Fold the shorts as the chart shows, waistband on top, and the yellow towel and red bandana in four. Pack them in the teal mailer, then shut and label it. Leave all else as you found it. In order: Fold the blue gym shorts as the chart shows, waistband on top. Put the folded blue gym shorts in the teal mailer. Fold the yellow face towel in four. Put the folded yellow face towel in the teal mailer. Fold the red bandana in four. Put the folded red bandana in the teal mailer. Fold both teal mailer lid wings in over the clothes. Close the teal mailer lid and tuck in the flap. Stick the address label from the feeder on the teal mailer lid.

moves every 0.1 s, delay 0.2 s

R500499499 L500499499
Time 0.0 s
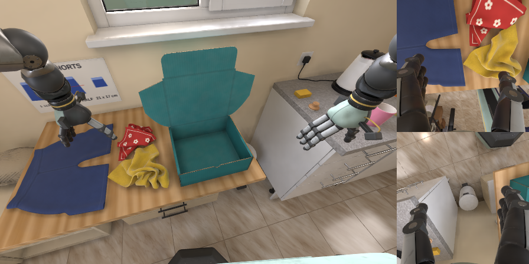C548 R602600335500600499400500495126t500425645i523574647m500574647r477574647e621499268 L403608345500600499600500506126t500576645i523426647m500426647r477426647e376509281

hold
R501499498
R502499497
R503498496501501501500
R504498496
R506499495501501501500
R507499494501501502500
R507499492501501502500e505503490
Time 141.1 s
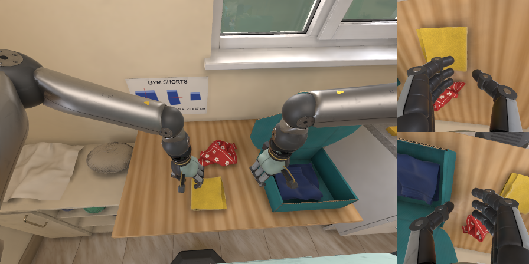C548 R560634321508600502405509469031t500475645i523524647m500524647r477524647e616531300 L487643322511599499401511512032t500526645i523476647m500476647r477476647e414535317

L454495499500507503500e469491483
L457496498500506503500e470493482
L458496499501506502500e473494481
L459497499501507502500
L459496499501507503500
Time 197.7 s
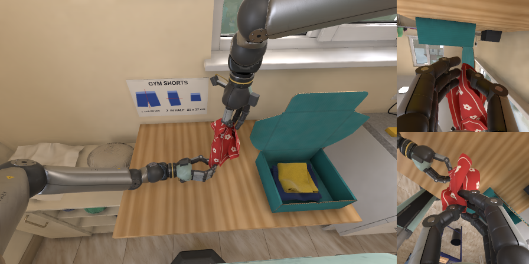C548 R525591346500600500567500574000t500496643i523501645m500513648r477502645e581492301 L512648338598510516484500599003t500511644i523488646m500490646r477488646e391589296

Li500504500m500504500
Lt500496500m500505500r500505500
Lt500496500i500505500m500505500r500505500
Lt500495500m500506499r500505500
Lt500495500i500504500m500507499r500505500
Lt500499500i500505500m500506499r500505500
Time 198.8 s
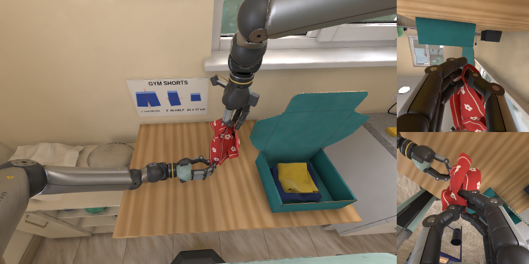C548 R525591346500600500567500574000t500496643i523501645m500513648r477502645e581492301 L512648338598510516484500599000t500509646i523498646m500492648r477499646e391589296

Li500504498
hold
Lt500485492m500515494r500501499
hold
hold
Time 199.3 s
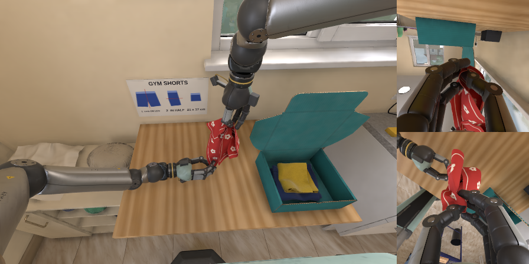C548 R525591346500600500567500574000t500496643i523501645m500513648r477502645e581492301 L512648338598510516484500599000t500505645i523503643m500490649r477505643e391589296

hold
R501500497500506500500 L489493496499501505500
R501501496500513500500 L478487494499501510500
R500502495501516500500 L474484493499501511500e477464499
R500503494501516500500 L476484493498501511500e480465498
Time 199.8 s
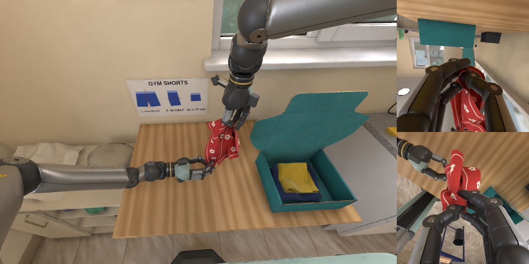C548 R525591345500600500572500570000t500496643i523501645m500513648r477502645e582492301 L509646338598515516484500599000t500505645i523503643m500490649r477505643e389586296

R500502495500516500500 L478484494498501511500e482467496
R501502496500516500500 L479484494498502511500e484468495
R501503495500516500500 L480483495499502510500e486470494
R501504494500515500500 L481484495499501510500e488470494
R501503494500515500500 L483484495498501511500e491471495
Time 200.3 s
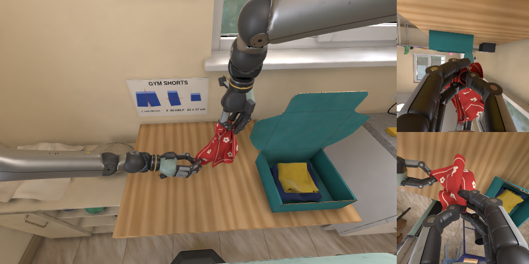C548 R526593344500600500590500544000t500496643i523501644m500513648r477502645e584494302 L496638335593536513486500599000t500504645i523503643m500490649r477505643e377567293

R501503495500516500500 L484483495498501512500e492473494
R501504495500516501500 L485481497498502512500e493478494
R501505494500517501500 L486481497498502512500e494480494
R501505494500517500500 L486479496498502513500e496478495
R501506494500517500500 L485477497499502514500e500472498
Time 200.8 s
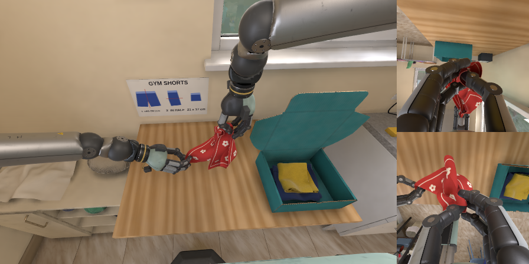C548 R526595341500600500599500515000t500496643i523501644m500513648r477502645e586496303 L486629333583555510488500599000t500504645i523503643m500490649r477505643e371552289

R501507493500517500500 L486478497499502514500
R502507493500517500500 L487478497498502514500
R501507493500517500500 L489478497498502514500
R501507494500516500500 L490480498499502513500
R501506494500516500500 L492482498499502513500
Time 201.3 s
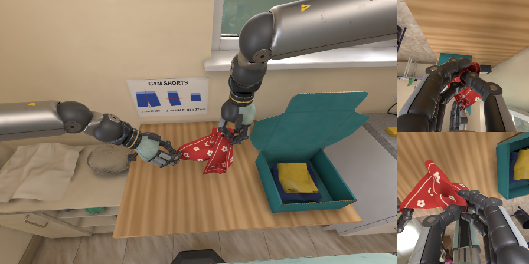C548 R526600338500600500598500482000t500496643i523501644m500513648r477502645e588500305 L477618332567574506491499600000t500504645i523503643m500490649r477505643e370538286

R501506494500517500500 L493485498498501514500
R501505495500517500500 L496489498498501514500
R501504496500516500500e500503502 L499493499499502512500e522476513
R501504497500515500500e500502501 L500496499499501508500e516484509
R501503497501515500500
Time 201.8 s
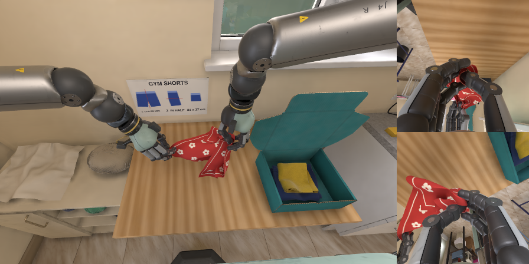C548 R526603336500600500588499452000t500496643i523501644m500513648r477502645e589503307 L472611331546589503494500600000t500504644i523503643m500490649r477505643e376524290

R500502496501514500500
R499502496500514500500
R500503497500514500500
R501502498500514501500
R501501498500514501500
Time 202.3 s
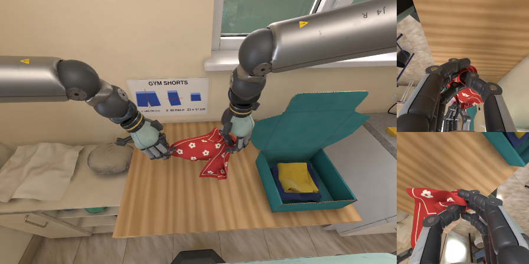C548 R526605335501600500571500429000t500496643i523501644m500513648r477502645e589504307 L472610331542591502494500600000t500504644i523503643m500490649r477505643e380520292

R501501498500513500500
R500501498500508500500
hold
hold
R500499499
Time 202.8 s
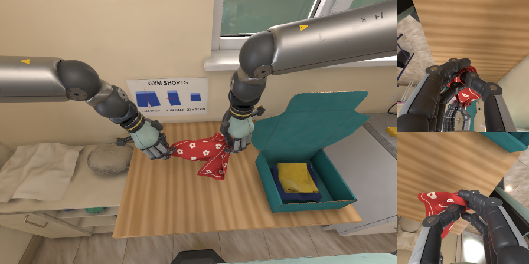C548 R526606334500600500555500416000t500496643i523501644m500513648r477502645e590506308 L472610331542591502494500600000t500504644i523503643m500490649r477505643e380520292

hold
hold
hold
hold
R500499498
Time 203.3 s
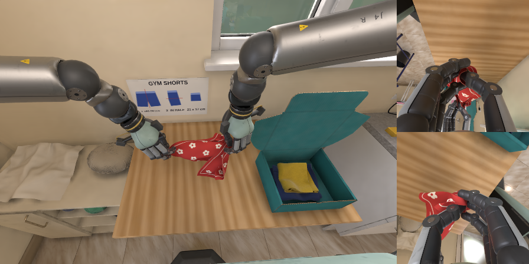C548 R526606334500600500555500416000t500496643i523501644m500513648r477502645e590506308 L472610331542591502494500600000t500504644i523503643m500490649r477505643e380520292

hold
R500499499
hold
hold
hold
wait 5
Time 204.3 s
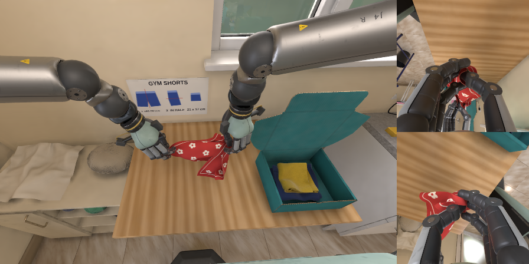C548 R526606334500600500555500416000t500496643i523501644m500513648r477502645e590506308 L472610331542591502494500600000t500504644i523503643m500490649r477505643e380520292

Rt500506497
Rt500505498i500501501m500490497r500501500
Rt500504499
Rt500503499m500491497
R501499499500501500500r500501501
R502499498500502500500
R503500498500502500500
R504500499500502500500
R505500498500502500500
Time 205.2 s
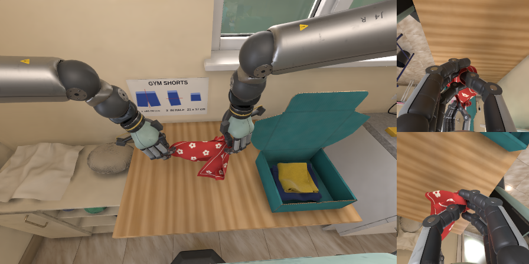C548 R526606334500600500554500416000t500496644i523502645m500513648r477503645e591507308 L472610331542591502494500600000t500504644i523503643m500490649r477505643e380520292

R506500498500502500500
R507500498500502500500
R509500498500502500500
R510501498500502500500
R510501499500502500500e505499497
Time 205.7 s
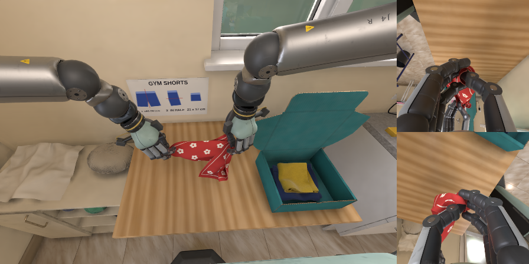C548 R529606334500600500550500414000t500496644i523502645m500513648r477503646e593507307 L472610331542591502494500600000t500504644i523503643m500490649r477505643e380520292

R510501498500502500500
R510500498
R507500498501501499500t500503499
hold
R500499499500500500500
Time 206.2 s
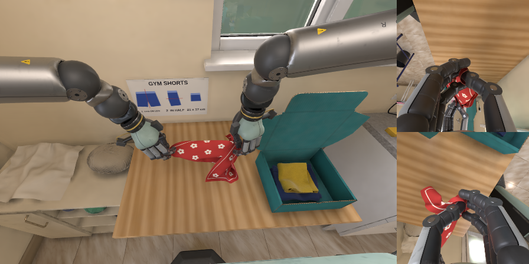C548 R534607333500600500548500412000t500496644i523502645m500513648r477503646e597508305 L472610331542591502494500600000t500504644i523503643m500490649r477505643e380520292

hold
hold
hold
hold
hold
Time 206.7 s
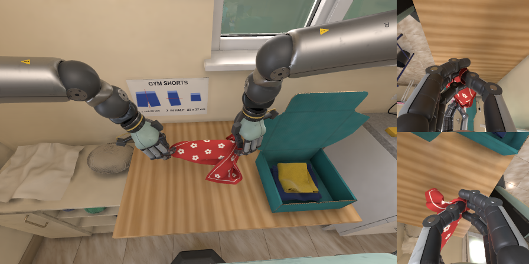C548 R534607333500600500547500412000t500496644i523502645m500513648r477503646e597508305 L472610331542591502494500600000t500504644i523503643m500490649r477505643e380520292

hold
hold
hold
hold
hold
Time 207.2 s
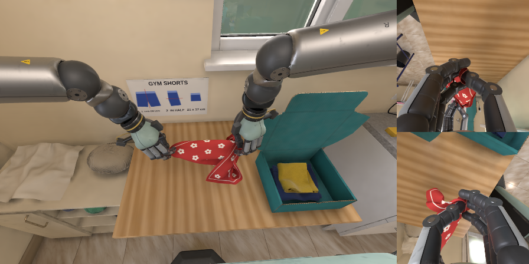C548 R534607333500600500547500412000t500496644i523502645m500513648r477503646e597508305 L472610331542591502494500600000t500504644i523503643m500490649r477505643e380520292

hold
hold
R503500498500502500500
R506500498500503500500
R507500497500503500500
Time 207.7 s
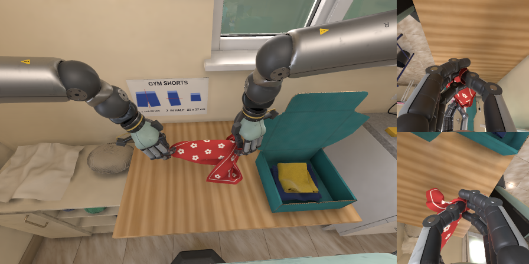C548 R534607333500600500547500412000t500496644i523502645m500513648r477503646e597508305 L472610331542591502494500600000t500504644i523503643m500490649r477505643e380520292

R506500497500503500500
R506500497500503500500
R507500497500503500500
R506500498500504500500
R506500498500504500500
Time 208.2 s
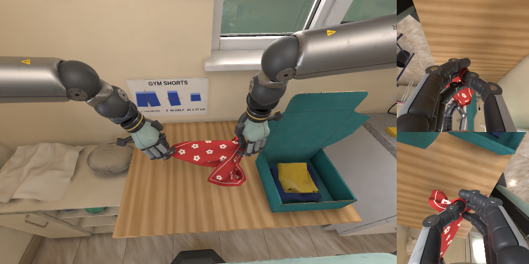C548 R537608333500600500542500409000t500495644i523502645m500513648r477503646e600509304 L472610331542591502494500600000t500504644i523503643m500490649r477505643e380520292

R506500497500503500500
R505500497500503500500
R503499498
hold
hold
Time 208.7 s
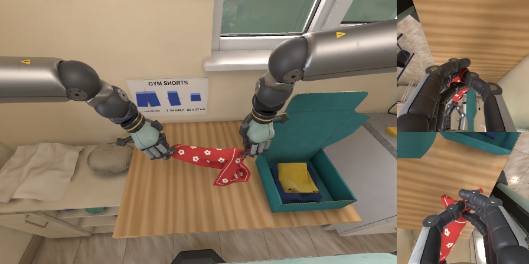C548 R541608332500600500536500407000t500495644i523502645m500512648r477503646e603510302 L472610331542591502494500600000t500504644i523503643m500490649r477505643e380520292

hold
hold
hold
hold
hold
